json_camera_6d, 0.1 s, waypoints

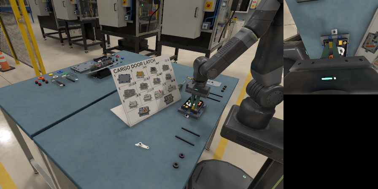R 284 56 855, -2 86 52, -80 -33 51, 10. Base. Camera 553, 2 -86 -52
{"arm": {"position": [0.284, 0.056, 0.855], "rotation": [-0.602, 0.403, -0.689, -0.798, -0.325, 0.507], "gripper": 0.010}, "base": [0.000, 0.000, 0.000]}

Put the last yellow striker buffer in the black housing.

{"arm": {"position": [0.284, 0.056, 0.859], "rotation": [-0.614, 0.399, -0.681, -0.789, -0.331, 0.518], "gripper": 0.000}, "base": [0.000, 0.000, 0.000]}
